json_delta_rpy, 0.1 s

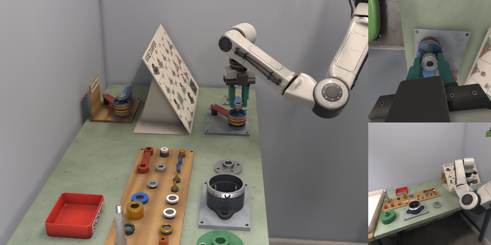R 697 158 961, 0 0 -100, 87 49 0, 32. Base. Camera 327 1598 1603, 33 -84 -44, -93 -36 0

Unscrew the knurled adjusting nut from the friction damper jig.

{"arm": {"position": {"x": -0.1, "y": -0.4, "z": 2.2}, "grip": 0.01}}
